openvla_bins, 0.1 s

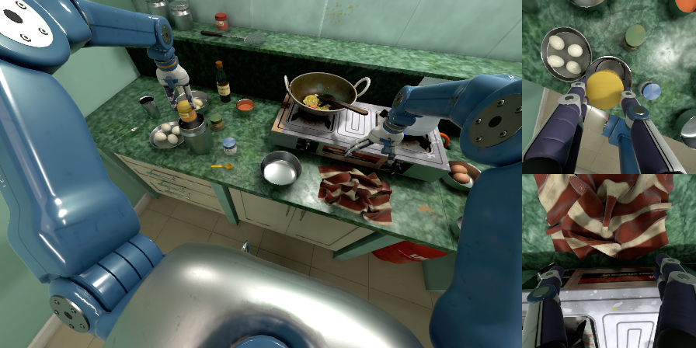R 400 -61 660, 0 55 84, -95 -26 18, 126, tips 0 -75 146, 12 74 147, -12 74 147. L -286 -266 665, -5 41 91, 100 0 5, 48, tips 0 27 157, 12 -40 157, -12 -38 158. Camera 1465, -1 -54 -84

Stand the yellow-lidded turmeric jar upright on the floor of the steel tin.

128 128 128 128 128 128 255 128 128 128 128 128 128 128 128 128 128 133 135 128 128 128 68 128 128 128 128 128 128 128 128 128
